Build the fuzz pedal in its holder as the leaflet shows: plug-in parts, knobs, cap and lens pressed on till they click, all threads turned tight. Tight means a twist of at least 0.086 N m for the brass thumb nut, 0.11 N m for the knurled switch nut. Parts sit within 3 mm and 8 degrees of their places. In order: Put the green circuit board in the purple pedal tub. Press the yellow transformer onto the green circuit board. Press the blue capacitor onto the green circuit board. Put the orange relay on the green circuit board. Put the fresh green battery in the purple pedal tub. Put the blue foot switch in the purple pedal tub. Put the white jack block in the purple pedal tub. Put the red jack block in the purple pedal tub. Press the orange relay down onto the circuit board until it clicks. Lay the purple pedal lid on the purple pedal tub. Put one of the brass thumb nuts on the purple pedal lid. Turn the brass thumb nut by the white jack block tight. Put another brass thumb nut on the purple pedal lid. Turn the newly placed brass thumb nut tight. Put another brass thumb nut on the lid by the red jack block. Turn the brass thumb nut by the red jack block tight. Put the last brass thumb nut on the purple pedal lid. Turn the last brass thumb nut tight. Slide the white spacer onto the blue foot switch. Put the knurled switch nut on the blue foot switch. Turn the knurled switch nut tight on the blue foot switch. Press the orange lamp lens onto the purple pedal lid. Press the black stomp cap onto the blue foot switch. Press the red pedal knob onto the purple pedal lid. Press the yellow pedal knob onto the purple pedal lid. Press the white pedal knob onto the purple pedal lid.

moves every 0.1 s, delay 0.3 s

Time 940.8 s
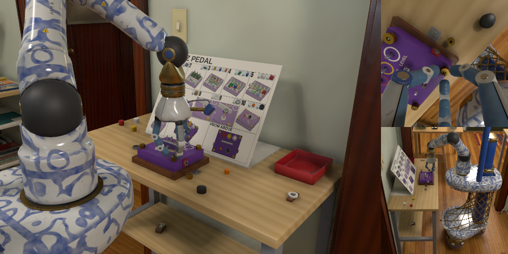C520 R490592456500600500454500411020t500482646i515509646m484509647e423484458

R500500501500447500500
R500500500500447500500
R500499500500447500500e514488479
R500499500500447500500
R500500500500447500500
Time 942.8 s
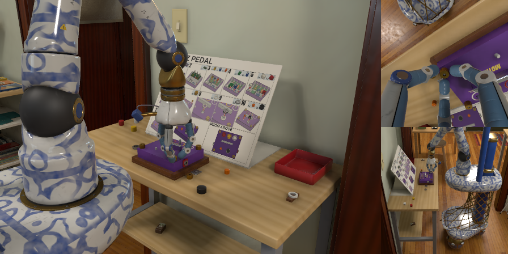C520 R490595456500600500523500597021t500481646i516509646m484509647e445468430

Rt500504500i497498500m505497500
hold
Rt500504500i497498500
Rt500504500i497498500
Rt500505498i494496497m508495496
Rt500509495i488493492m515491491
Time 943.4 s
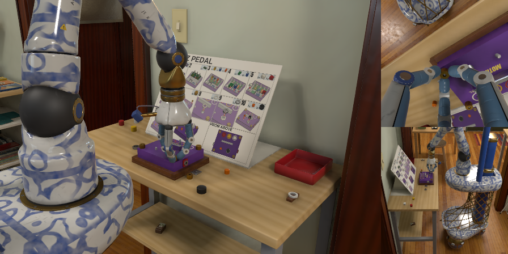C520 R490595456501600500523500597012t500486647i513507647m488507647e445468430

Rt500511493i485491490m517490489
Rt500510494i487492492m516492490
Rt500511494i485492491m517492489
R500499500500504500500t500512493i484491489m518491488
R500499500500522500500t500513493i483490489m519490488
R500499500500542500500
R499499500500552500500t500514492i481490487m520490486
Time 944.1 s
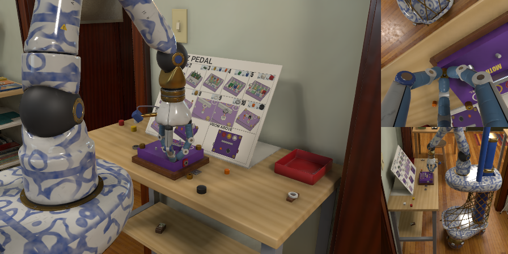C520 R490595456501600500524500597009t500487645i511507645m490505646e445468430

R500499500500553500500t500516491i479489485m522489484e490503511
R500499500500553500500t500517490i478488484m523488483
R500499501500554500500m523489484
R500499501501554500500i478488485
R500499501501553500500e487506515
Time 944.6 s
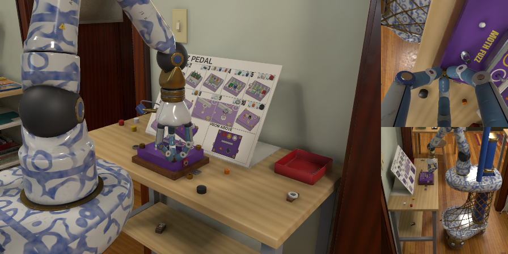C520 R490595456500600499587500549008t500487645i511506645m490505645e441470435

R500499500500553500500
R501499501500553500500
R501499500500553500500
R501499500500554500500
R501499500500554500500
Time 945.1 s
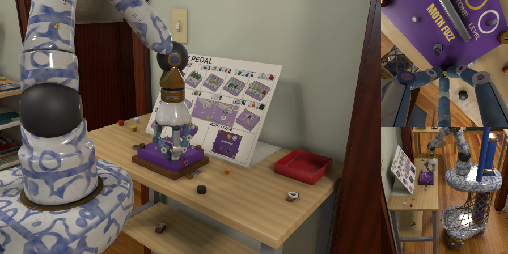C520 R490595456500600500588500452008t500488645i511506645m490505646e435473444

R501499500500553500500
R502499500500553500500e482520526
R502499500500550500500i476491484m521486484
R501499500499531500500
R500499499500511500500i475495485m519480484
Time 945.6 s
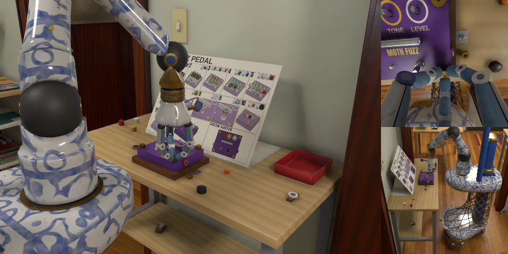C520 R490595456500600500516500401008t500488645i513504645m492507646e428479453

R500500499t500512493i478500489m516479485
Rt500511494i479495487m519481484
Ri479495487m518483484
Rt500505497i485498491m512486489
Rt500496502i496504499m499493498
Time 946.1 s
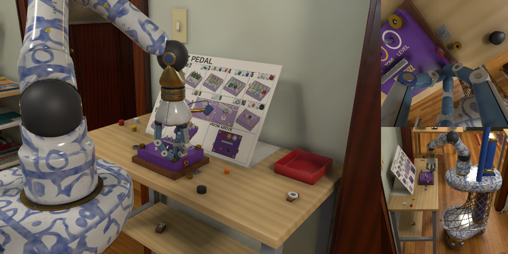C520 R490594456500600501468501405004t500493642i511499644m495510645e424485459

Rt500489504i504509503m490499502
Rt500488504i506511503m490502502
Rt500487505i507509503m490501502
Rt500489504i503505502m493500501
R500499499t500498501i500502500m498499500
R500498499t500502500i499500500
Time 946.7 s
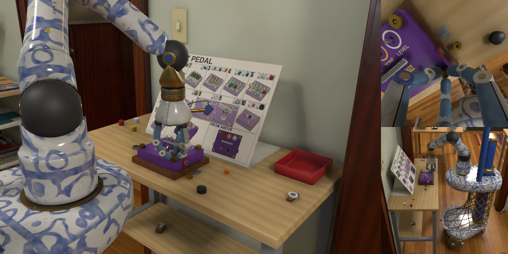C520 R490595456500600501468501405017t500484645i515507646m487510646e424485459

hold
hold
hold
R501493500499493500500
R502486499499484500500
R505488498500470500500
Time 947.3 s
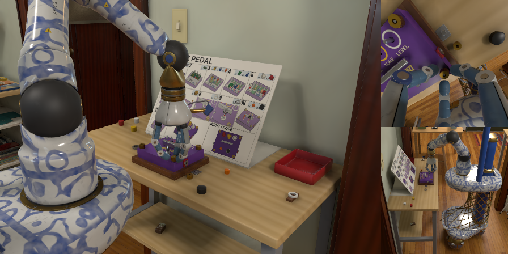C520 R490595456500600501468501405022t500481647i516509647m483510646e424485459

R507494496500458500500
R509498496500452500500
R508499496500450500500
R508500497500450500500
R508501497500451500500
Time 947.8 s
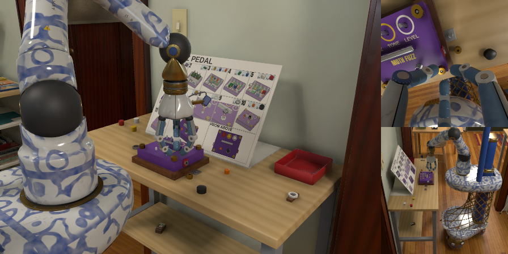C520 R492590455500600500510500401022t500481647i516509647m483510646e427479452

R508503496500451500500
R508505496500451500500e518495489
R509507497500451500500e518498494
R508510497500452500500e518500496
R506514497500462500500e517502501
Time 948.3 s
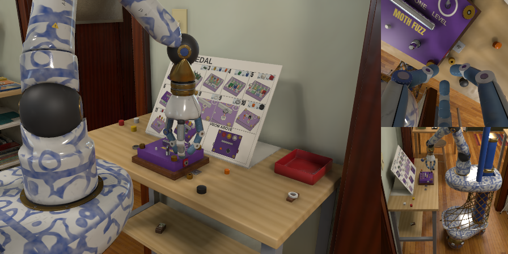C520 R496591453500600500586500450022t500481647i516509647m483510646e439472441

R504515498500474500500e514504505
R502510499501487500500e508503504
Re503501501
hold
hold
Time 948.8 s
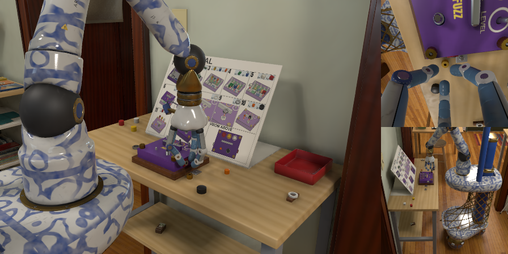C520 R500597452500600499597500523022t500481647i516509647m483510646e448473440

R500507500t500502500i498499500m502499500
R501513500t500504498i496498498m504498498
R501514500t500501500i499499500m501499500
R500511500
R499509500m500500501
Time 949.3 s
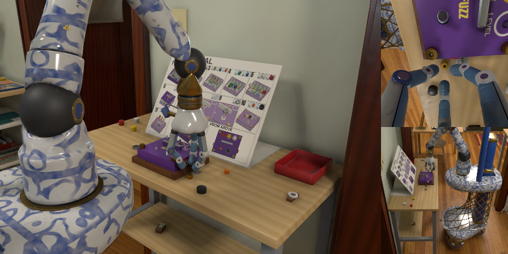C520 R500599452500600500597500526021t500482647i516509647m484509646e449473442

R500507500500500499500
hold
R500501499500500500500
hold
R500500500
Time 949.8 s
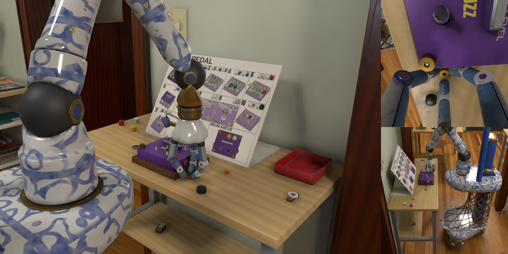C520 R500605452500600500597500526018t500482647i515508647m485508647e453476446

Rt500504500i497499500m502499500
Rt500506500i495498500m504498500
Rt500506500i495498500m504498500
Rt500502500i499499500m504498500
Rt500503498i497498498m502499499
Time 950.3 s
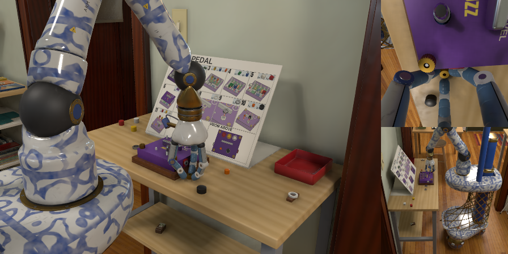C520 R500606452500600500597500526015t500485647i514508647m486508647e453476446

Rt500506497i493495496m506496497
Rm506496496
hold
hold
R500491500500499500500m505497497
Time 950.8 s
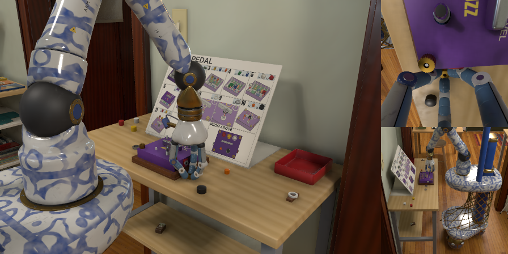C520 R500606452500600500597500526010t500487647i512507647m489506647e453476446

R499481502500496500500
R497471507500484500500
R495467513500471500500t500507497i493495496m506497497
R493470518499460500500i492495496m507496497
R492477521499453500500t500508496i491494495m507496496
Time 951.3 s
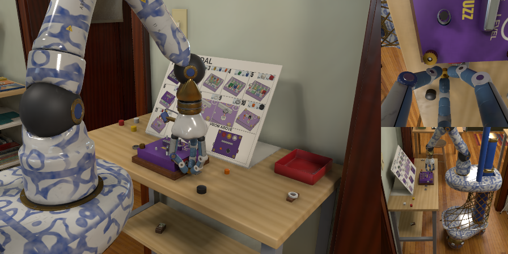C520 R500600452500600500595500531010t500487647i512507647m489506646e451474443

R492483523500451500500
R492487522500451500500
R492490522500451500500t500507497
R491492522500451501500
R491494522500451500500
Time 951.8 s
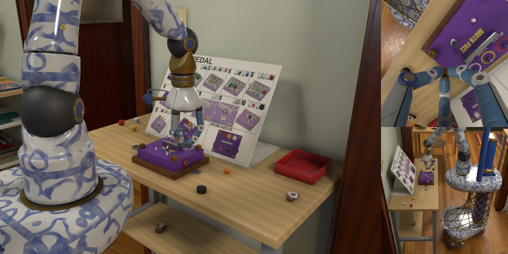C520 R496587463501600500543499590010t500488647i512507647m489507646e445468431

R491496522500451500500
R491497522500451500500e499503508
R492498523500451500500
R491500522500451500500
R492501521501451500500
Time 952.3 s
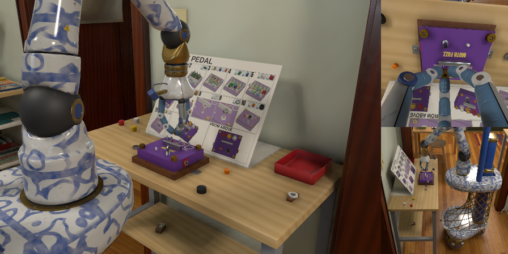C520 R490583476500600500445500584010t500488647i512507647m489507646e445469431

R492503522501450501500
R491505522500450500500
R492508522500451500500
R492512520501454500500
R494515515501465500500
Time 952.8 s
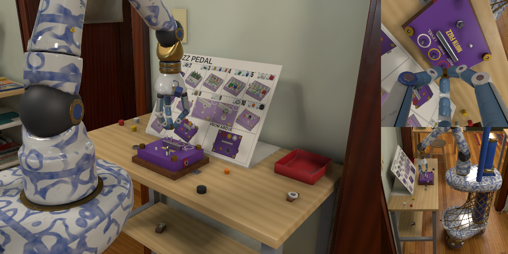C520 R486584487499600500401499515010t500488647i512507647m489507646e447470435

R496515510501478500500
R498509505501490500500
hold
R500500499500500500500t500505497i493495496m504497498
hold
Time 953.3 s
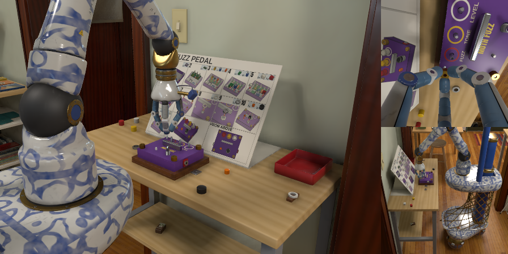C520 R482591495499600501412499452010t500488647i512507647m489507646e451474442

hold
R500501500
R500503500499500499500
R500505500
R500506500
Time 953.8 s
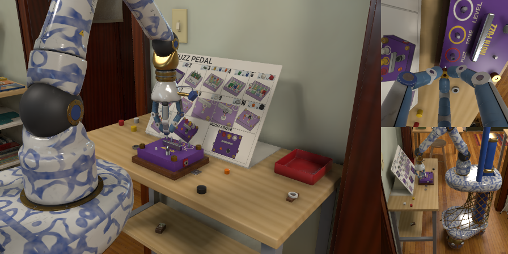C520 R482591495499600501412500452010t500487647i512507647m489506646e451474443

R500506500e498503506
R500505500
hold
Rm506497497
Rt500506498i493494496m507497497
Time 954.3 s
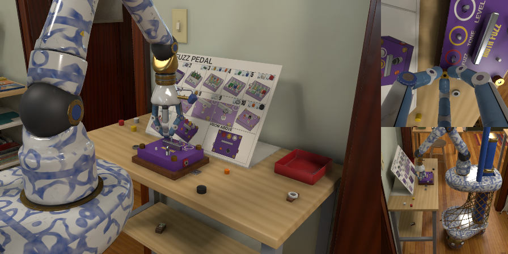C520 R482594495500600500412500452010t500488646i511507647m488507646e450476445

Rt500507497i492494495m508496496
R501501500500504500500t500505498i494495497m506497497
R500500499500524500500i493495497m507496497
R500499499501546500500t500506497i492494496m508496496
R500499499501556500500t500507497i491494495m508495496
R500499499501557500500
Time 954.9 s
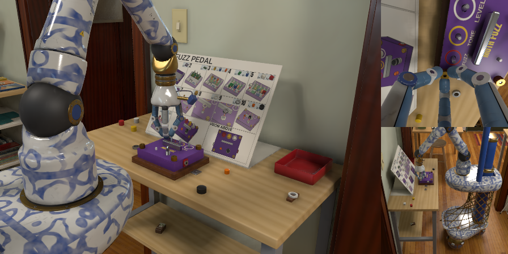C520 R482595495500600500409500458010t500488647i511507646m489507646e450476446

R500500499500557500500e487502508
R500500500500558501500
R500499500500558501500
R500499499500558500500e485504508
R500500500500557500500
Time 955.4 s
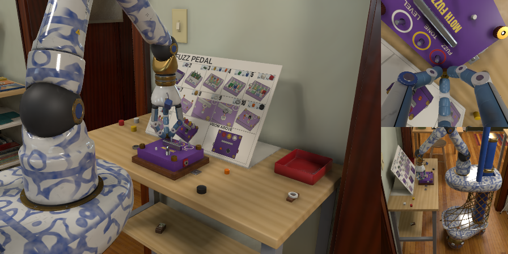C520 R482594495500600501412500548010t500488647i511507647m489507646e445476448

R500500500500557500500
R500500500500557500500
R500499500500557500500e483507510
R500499500500557500500
R500500500500558500500
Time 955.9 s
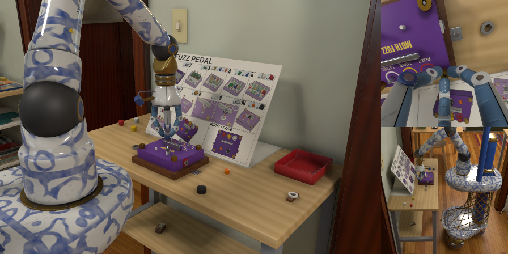C520 R483595495500600500512500599010t500488647i512507647m489507646e437479453

R500500500500558500500e482511512
R500500500500557500500
R500499501500557500500
R501499500500557500500
R501500500500557500500e482516513
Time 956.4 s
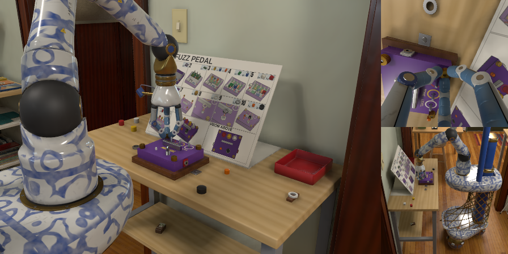C520 R483595495500600500589500545010t500488647i512507647m489506646e429483458

R500500500500558500500
R500500500500558499500
R501500500500557500500
R501499500500557500500e485519512
R501499500500558500500
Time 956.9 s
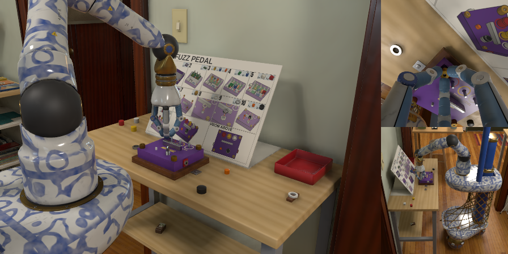C520 R483595495500600500575500434010t500487647i512507647m489506646e418492465

R500500500500558500500
R501500499500557500500e488520511
R501499499500557500500i491496495
R500500499500554500500
R500500499500534500500
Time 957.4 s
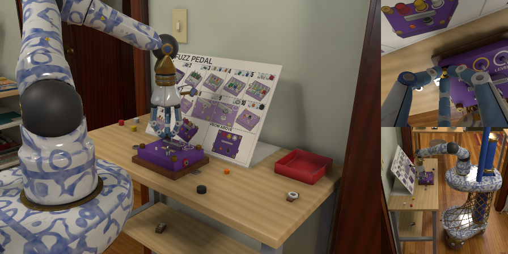C520 R483595495500600500487500401010t500488647i511507647m489506646e412500470

R500499499499512500500
hold
Ri492496496m507496496
Rt500505498i494497497m506497497
Rt500502499i498499499m502499499
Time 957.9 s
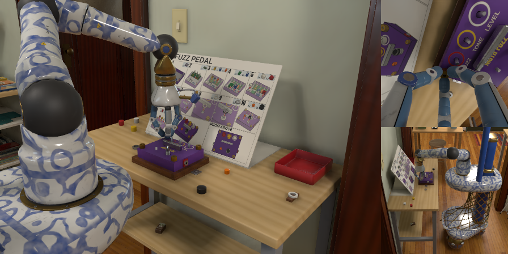C520 R483595495500600500424500435010t500487647i511507646m489506646e408507473

Rt500499500i501500500m499500500
Rt500499500i501501500m499501500
Rt500498500i502501500m499501500
Ri502501500m498501500
Rt500495499i504502500m497502500
Rt500497499i502501500
Ri502501500
Ri501500500
hold
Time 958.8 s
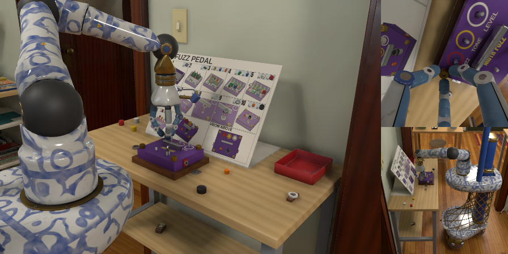C520 R483595495500600500424500435019t500482647i515509647m485508647e408507473

R500499500
R500498500
R500495500
R500493500500497500500
R500495500500477500500e503492496
R500498500500456500500e507487494
R501499500500447500500
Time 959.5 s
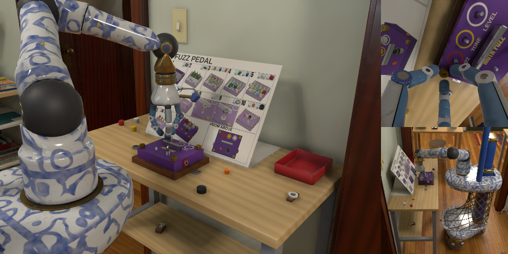C520 R483593495500600500425500434021t500481647i516509647m484509647e408506473

R501500499500445500500
R500500499500444500500e511482490
R500499500500444500500
R500499500500445500500
R501500500500445500500e513483488
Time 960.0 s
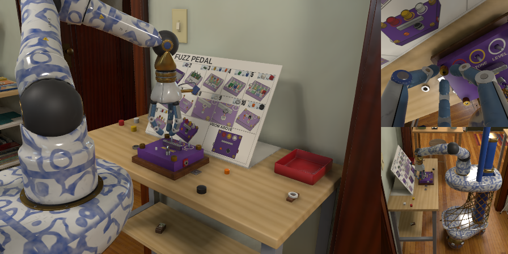C520 R483592495500600500500500400021t500481647i516509647m484509647e413497468

R500500500500445500500
R500499500500445500500
R500499500500445500500e515485488
R500500500500445500500
R500500500500445500500
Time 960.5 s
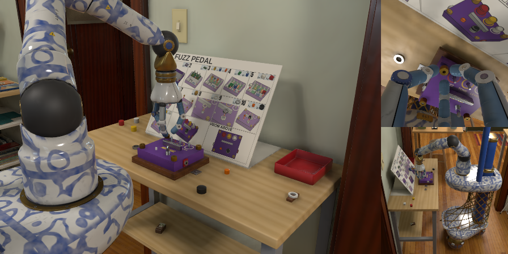C520 R483592495500600500581500441021t500481647i516509647m484509647e420489463

R500499500500445500500e515489489
R500499500500445500500
R500500500500444500500
R500500499500444500500e515492490
R500499500500445500500
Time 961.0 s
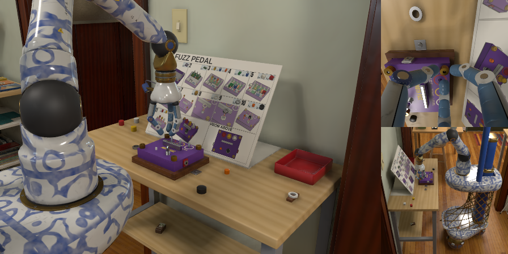C520 R483592495500600500587500549021t500481647i516509647m484509647e430481455

R500499500500445500500
R501500500500445500500
R500500500499445500500e512497493
R499499500500445500500
R500499500500445500500
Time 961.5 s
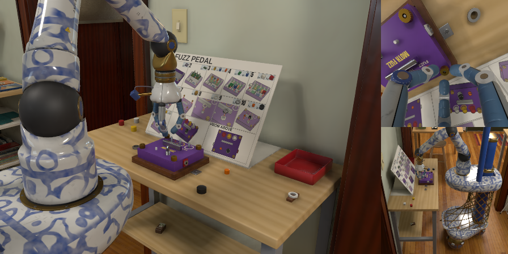C520 R483592495500600501501499600021t500481647i516509647m484509647e439477450

R501500500500445500500
R500500500500445500500e509498496
R500500500500445500500
R500500500500445500500
R500500500500445500500
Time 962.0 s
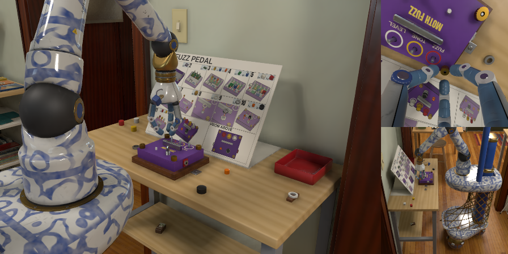C520 R483592495500600501414499551021t500481647i516509647m484509647e445475446

R500499500500445500500
R500500500500448500500
R500505499500468500500
R500508499500489500500
R500506500
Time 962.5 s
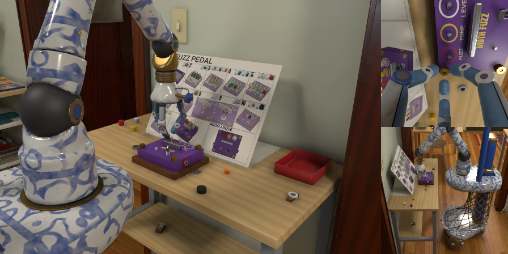C520 R482592495499600501408499461021t500481647i516509647m484509647e450475444

hold
hold
hold
Rt500505500i496498500m505497500
hold
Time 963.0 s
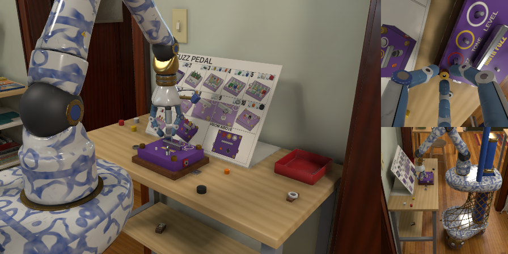C520 R482594495499600500423500436021t500481647i516509647m484509647e452475444

Rt500505500i496497500m505497500
Rt500501499i498499499m503499498
Rt500504498i495497497m507496496
hold
R500500500500512500500t500504498i495497497
R500499500500534500500e490500505
R500499499500550500500t500504498
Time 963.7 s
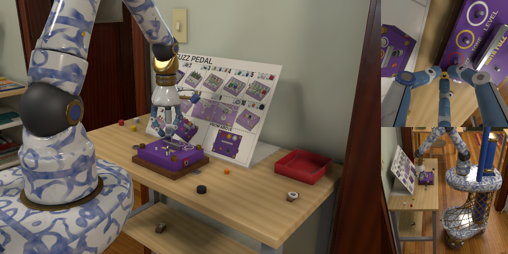C520 R482594495499600500423500436011t500486646i512507646m488507647e452475444

R500500499500555500500t500505498i494498497m507495496
R500500500500555500500t500506497i493498496m508494495
R500499500500555500500i492498496
R500499500500556500500e485503507
R500499499500556500500
